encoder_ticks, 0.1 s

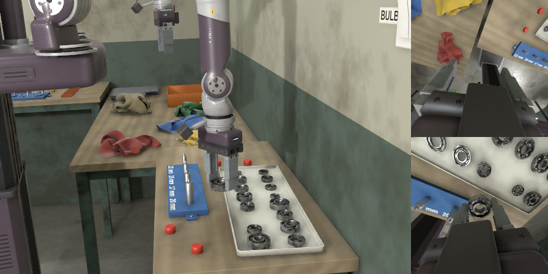R joints 22 50 33 96 -2 1 -47, 364 -312 86, 1 0 -100, 44 -90 1, 50. L joints 11 12 15 122 0 31 -11, 360 249 334, 0 1 -100, 0 -100 -1, 94. Torso joints 917. Base. Camera 82 -1241 473, 25 93 -28, 96 -27 -4
2299,2612,2424,3138,2030,2060,1516,50,2176,2179,2223,3437,2043,2397,1924,94,917,0,0,2048

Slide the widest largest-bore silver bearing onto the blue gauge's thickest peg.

2260,2534,2472,3240,2056,1994,1530,39,2177,2180,2223,3436,2044,2397,1923,94,917,0,0,2048
